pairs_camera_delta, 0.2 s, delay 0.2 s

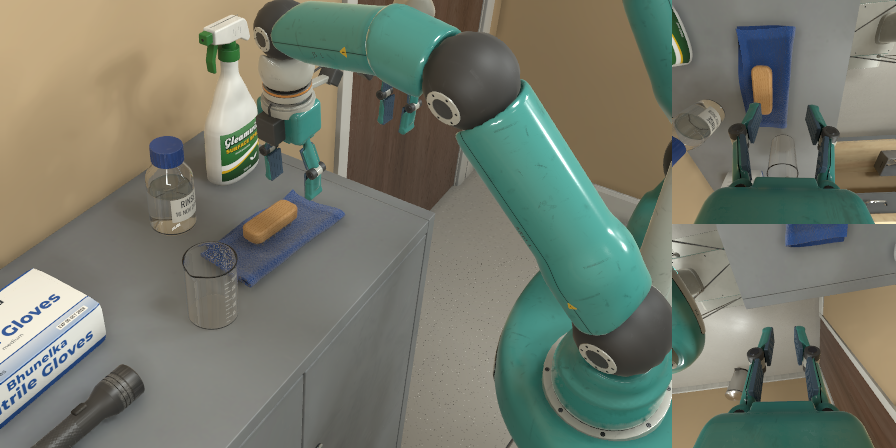R 92 -161 1269, -7 77 64, -78 -44 45, 26. L -59 -62 1159, 1 73 68, 79 42 -46, 58. Camera 803, 4 -78 -62

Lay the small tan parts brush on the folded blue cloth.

R: position x=+0 y=+0 z=+0 | L: position x=+23 y=-1 z=-24 rotation rx=-0.1 ry=+0.1 rz=-0.3
